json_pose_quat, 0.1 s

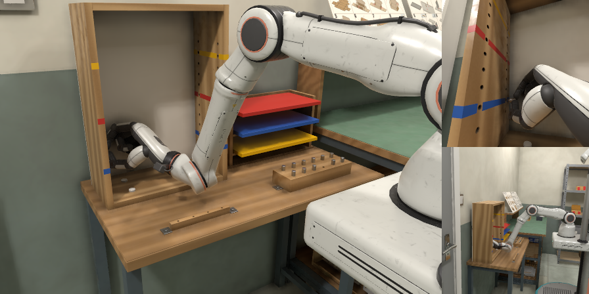R 819 333 105, 60 72 -35, 61 -14 78, 0, tips 24 53 155, 26 79 157, 9 62 96, -14 58 86, -30 57 78. Base. Camera -181 561 480, 80 -49 -35, -52 -85 0
{"arm": {"position": [0.819, 0.333, 0.105], "rotation": [0.032, 0.494, 0.656, 0.570], "gripper": 0.000, "thumb": [0.024, 0.053, 0.155], "index": [0.026, 0.079, 0.157], "middle": [0.009, 0.062, 0.096], "ring": [-0.014, 0.058, 0.086], "little": [-0.030, 0.057, 0.078]}, "base": [0.000, 0.000, 0.000]}

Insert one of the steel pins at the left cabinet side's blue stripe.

{"arm": {"position": [0.818, 0.338, 0.106], "thumb": [0.025, 0.062, 0.151], "index": [0.028, 0.071, 0.153], "middle": [0.009, 0.062, 0.092], "ring": [-0.014, 0.059, 0.082], "little": [-0.030, 0.058, 0.075]}}
